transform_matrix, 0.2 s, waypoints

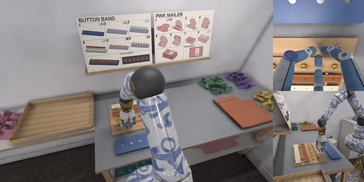R 500 58 59, -1 -1 -100, 51 86 -1, 12, tips 0 -14 147, 12 7 147, -12 7 147. Base. Head -15 41. Camera 22 130 768, 73 -19 -66, -26 -97 0
matrix: -0.862 0.507 -0.013 0.500 0.507 0.862 -0.007 0.058 0.007 -0.013 -1.000 0.059; gripper: 0.012; thumb: 0.000 -0.014 0.147; index: 0.012 0.007 0.147; middle: -0.012 0.007 0.147
base: 0.000 0.000 0.000
head: -0.258 0.722

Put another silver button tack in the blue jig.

matrix: -0.862 0.507 -0.008 0.506 0.507 0.862 -0.007 0.061 0.003 -0.010 -1.000 0.059
base: 0.000 0.000 0.001
